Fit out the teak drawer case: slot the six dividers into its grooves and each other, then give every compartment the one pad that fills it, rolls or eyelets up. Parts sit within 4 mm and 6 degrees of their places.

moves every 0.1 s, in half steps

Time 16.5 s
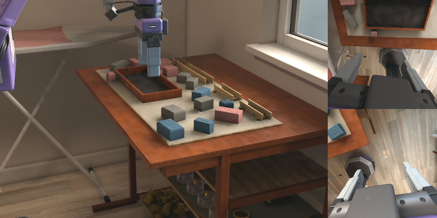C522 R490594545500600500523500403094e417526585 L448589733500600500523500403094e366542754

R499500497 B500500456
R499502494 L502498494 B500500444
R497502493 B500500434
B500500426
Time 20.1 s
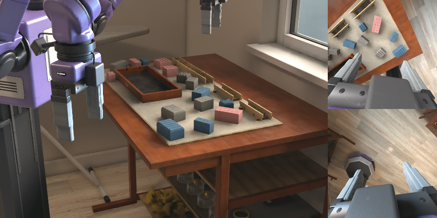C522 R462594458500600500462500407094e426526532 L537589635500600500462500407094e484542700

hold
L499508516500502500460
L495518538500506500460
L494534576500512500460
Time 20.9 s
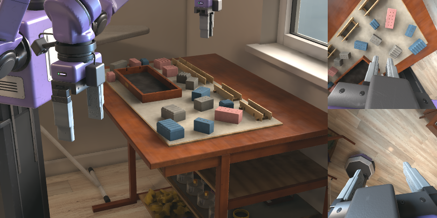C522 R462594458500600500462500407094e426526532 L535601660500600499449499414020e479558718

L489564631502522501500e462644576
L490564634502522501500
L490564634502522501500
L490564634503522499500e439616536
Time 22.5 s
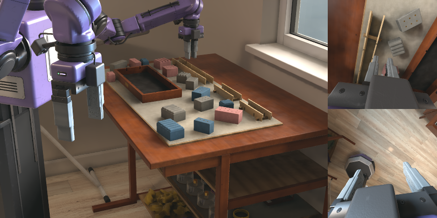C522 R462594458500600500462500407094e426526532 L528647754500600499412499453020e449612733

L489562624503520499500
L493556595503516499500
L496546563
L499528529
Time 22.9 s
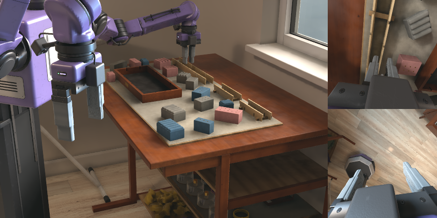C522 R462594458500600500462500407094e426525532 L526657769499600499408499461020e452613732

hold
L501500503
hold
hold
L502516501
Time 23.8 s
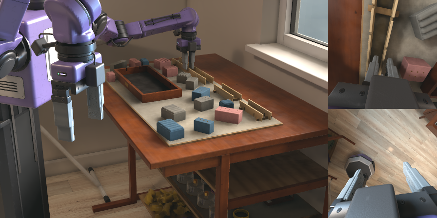C522 R462594458500600500462500407094e426526532 L527664770499600500408499462020e452614732

L500514500501500498500
hold
L498500499500500500480
hold
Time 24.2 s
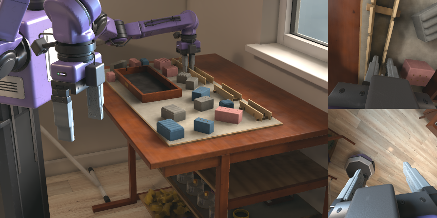C522 R462594458500600500462500407094e426526533 L526665770500600500408500462015e451613732

hold
hold
hold
hold
L500474500
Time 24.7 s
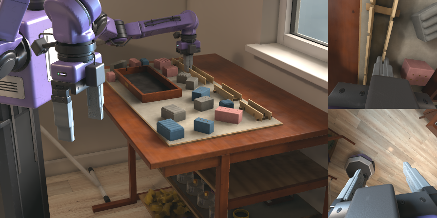C522 R462594458500600500462500407094e426526532 L526665770500600500408500462003e452613732

L495448494
L473426469
L445426442e432516504
L419442420e406526498
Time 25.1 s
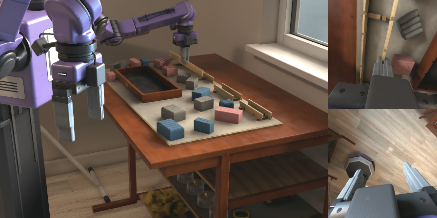C522 R462594458500600500462500407094e426526533 L521653764501600501408501462003e446613733

L406462408e395524493
L400484402
L400496399e381494488
L400500399e382484484
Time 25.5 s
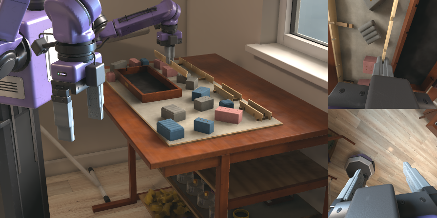C522 R462594458500600500462500407094e426526533 L504650747501600501408501461003e426616731

L403502401e388468483
L422510419e409474481
L445518442e433464488
L468520468e459464496
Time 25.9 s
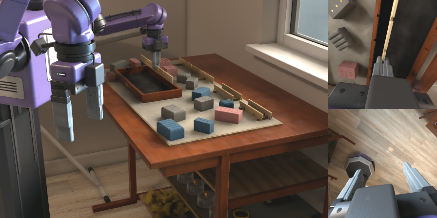C522 R462594458500600500462500407094e426526533 L491652733500600501408500461003e409612728

L484516484e474466502
L493508493e489480502
hold
hold
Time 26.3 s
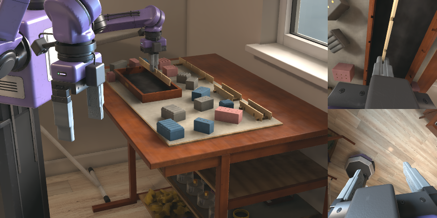C522 R462594458500600500462500407094e426525532 L489653732500600500408500462003e406607728

hold
hold
L500514500498500499500e496488502
L500526500495500497500e491478503
L498526503e491476503
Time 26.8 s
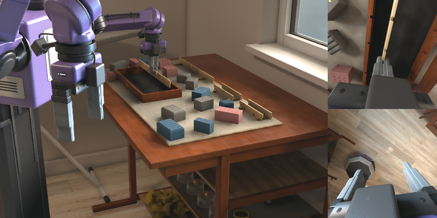C522 R462594458500600500462500407094e426526532 L489656732501600498408500462003e406606729

L498516506e492482502
L498510506500500500500e496486502
L499512502503500502500e501482506
L500516500e505484506
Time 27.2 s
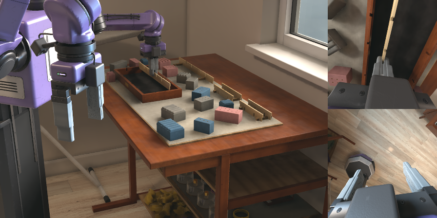C522 R462594458500600500462500407094e426526532 L489658733500600499408500462003e405602729

L501518498504500501500e504484505
L501518498e502486504
L501514498e504484505
Le505482506
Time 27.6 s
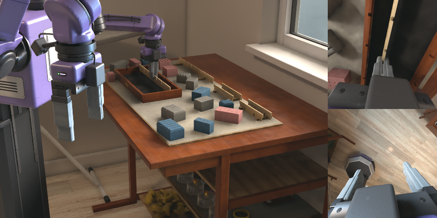C522 R462594458500600500462500407094e426526532 L489661733500600500408501462003e406600730

L504502501e505482506
L506504502
L508504503
L505504503
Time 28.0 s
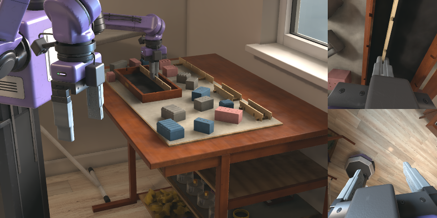C522 R462594458500600500462500407094e426526532 L490662733500600500408500462003e406597731

hold
L503504502
L502508501e503490502
L500514500e502480504
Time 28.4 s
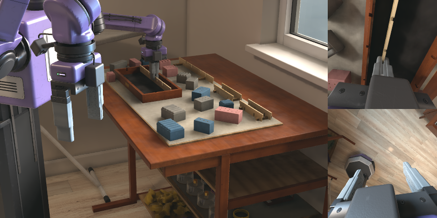C522 R462594458500600500462500407094e426526532 L490663733500600500408500462003e407597731

L498516499e502478504
Le503488502
hold
hold
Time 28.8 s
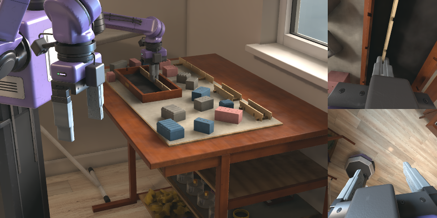C522 R462594458500600500462500407094e426526532 L490664733500600500408501462003e407594732

L500502500499500502513
hold
hold
hold
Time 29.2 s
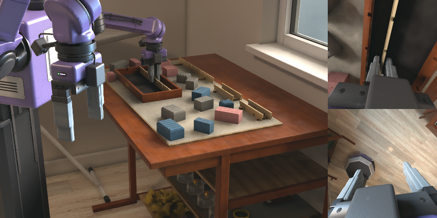C522 R462594458500600500462500407094e426526532 L490664733500600500408500461016e408594732

L498496499
L498482499
L502464504
L526448523
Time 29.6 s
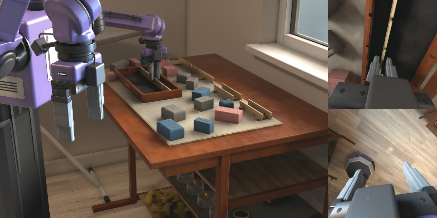C522 R462594458500600500462500407094e426526532 L490661733500600500408500462016e407593732

L553444546
L580460570e576496528
L593480584e593504528
L600494591e603512523
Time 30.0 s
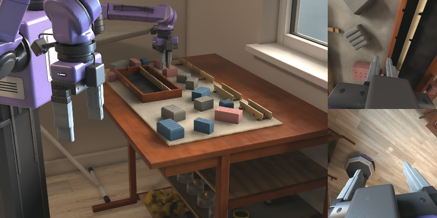C522 R462594458500600500462500407094e426526532 L504654745499600499408499461016e418591736

L602498592501500498504
L603500593
L603500591
L603502591
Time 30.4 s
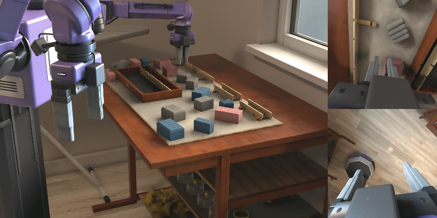C522 R462594458500600500462500407094e426525532 L522654762499600499408499462020e439592739

L596504586
L574514568
L549520546
L523516523
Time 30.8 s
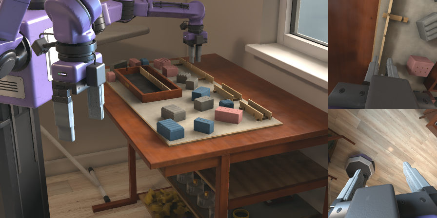C522 R462594458500600500462500407094e426525532 L534656773500600499408499462020e459590736

L508508510
hold
hold
hold
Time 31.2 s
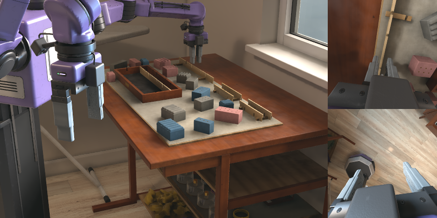C522 R462594458500600500462500407094e426525532 L535657773500600500408500462020e461589735

L500516500
L499532502
L499544502
L500544500
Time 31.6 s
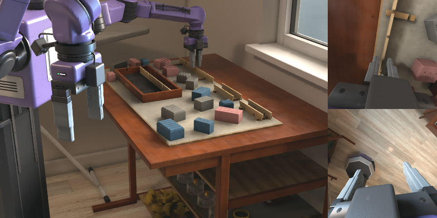C522 R462594458500600500462500407094e426525532 L535662773500600500408500462020e462590735

L500530500
hold
hold
L498498499500500500480
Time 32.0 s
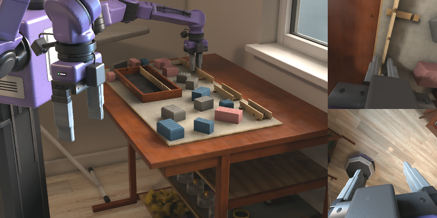C522 R462594458500600500462500407094e426525532 L535665773500600500408500462020e463590734

hold
L500500500
hold
hold
hold
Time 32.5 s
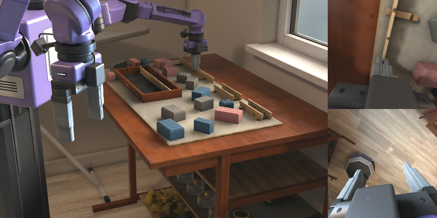C522 R462594458500600500462500407094e426525532 L534665773500600500408500462003e463590734

L500478500
L500456500
L500438500
L499440502
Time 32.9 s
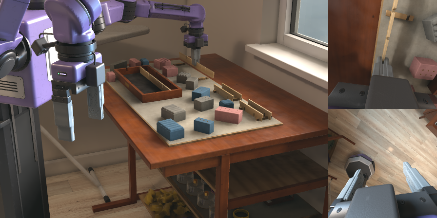C522 R462594458500600500462500407094e426525532 L534658773500600500408500461003e461590735

L500458500
L500480500
hold
hold
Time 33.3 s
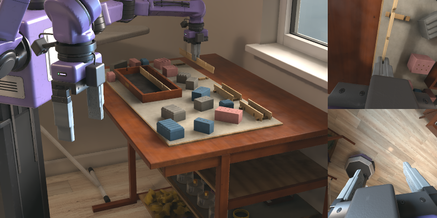C522 R462594458500600500462500407094e426525532 L535654773500600500408500462003e460589735

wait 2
L502500497 B500500501
R504500501 B501500504
R509500504500498500500 L503500495 B503500507
R515500506 L502500494500502500500 B504500510
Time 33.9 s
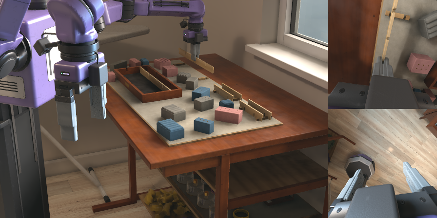C522 R464594458500600500463500407094e427525533 L534654774500600500408500461003e460589736

R517500507500496500500 L507500490 B504500512
R517500507 L509500487500504500500 B505500515
R514500507500496500500 L513498482500504500500 B506500518
R514500507 L518500478500506500500 B507500520
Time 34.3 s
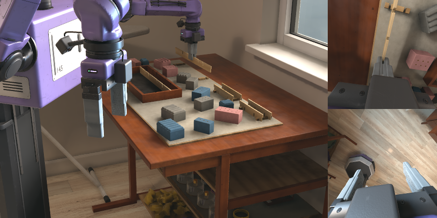C522 R475594462500600500469500405094e433526533 L530654777500600500409500459003e457589737

R514502505 L524500473500508500500 B507500521
R511500505500498500500 L529500469500508500500 B508500522
R509500504 L532500464500510500500 B508500523
R507500505500498500500 L535500461500510500500 B509500524
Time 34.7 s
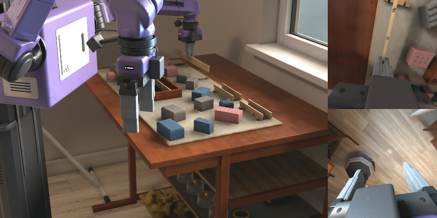C522 R490594467500600500476500403094e442526535 L528654778500600500409500458003e455589739

R507500505 L536500459500510500500 B509500525
R505500503 L538498459500510500500 B509500525
L541500458498510499500 B508500525
L542498456498510499500 B508500525
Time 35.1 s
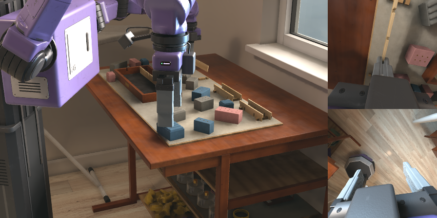C522 R504594473500600500483500401094e451526537 L527654779500600500410500457003e453588741

L540500457500510500500 B508500524
R497500498 L542498456500510500500 B508500523
R496500495 L544500458500512500500 B507500521
R493500493 L543498459500510500500 B507500519
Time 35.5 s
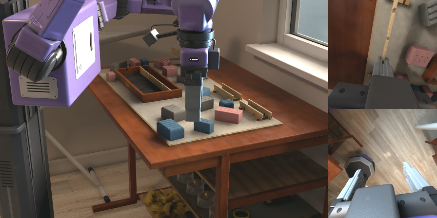C522 R516594479500600500490500401094e459526540 L527654779500600500410500457003e453587742

R490500493500502500500 L539500461500510500500 B506500517
R488500492 L537498465500508500500 B505500514
R488500492500502500500 L534500468500508500500 B504500512
R487498491500502500500 L531498473500506500500 B503500509
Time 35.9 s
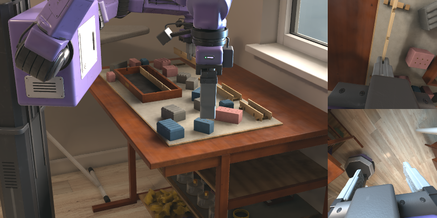C522 R522594482500600500493500400094e463526541 L530654777500600500409500458003e454586742

R488500489 L527500475500506500500 B502500507
R486500488500504500500 L524498480
R485500487 L519498484501504498500
R485500490500504500500 L516498487501504498500
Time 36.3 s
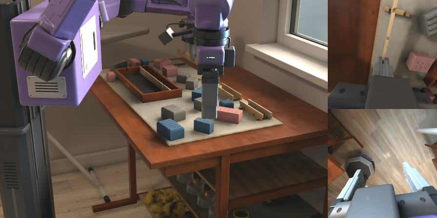C522 R522594481500600500492500400094e464526541 L533654775500600500408500460003e457586742

R488500492 L511500491
R493500495 L507500493
R498500496
hold
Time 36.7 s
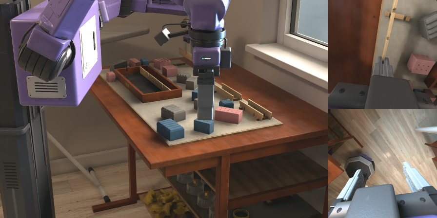C522 R520594480500600500491500400094e463525541 L534654773500600501408500461003e458586741

hold
hold
hold
L493488495500490500500
L486478488500478500500
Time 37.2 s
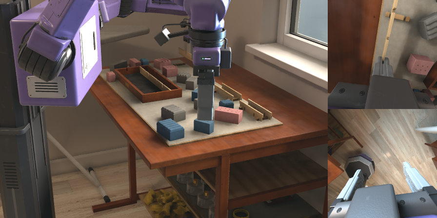C522 R520594480500600500491500400094e463525541 L534653773500600501409501459003e457586741

L470474477500456500500
L457480468500438500500
L450490460499426502500
L448496459497422501500
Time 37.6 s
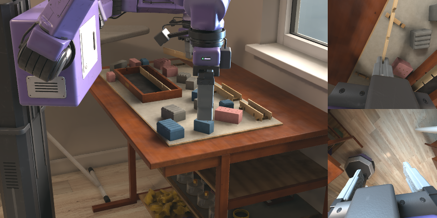C522 R520594480500600500491500400094e464525541 L527650767500600501430501428003e447587744

L448498459497420501500
L446500458499420502500
L446500458499420502500
L445500457499420502500
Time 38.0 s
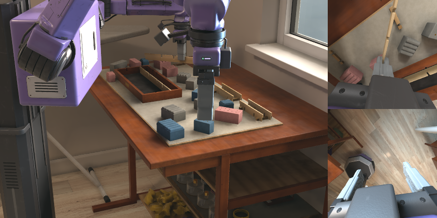C522 R520594480500600500491500400094e464525541 L518650760500600501472501404003e436590745

L446500458497418501500
L446500458497418501500
L446502458497418501500
L446500458499420502500
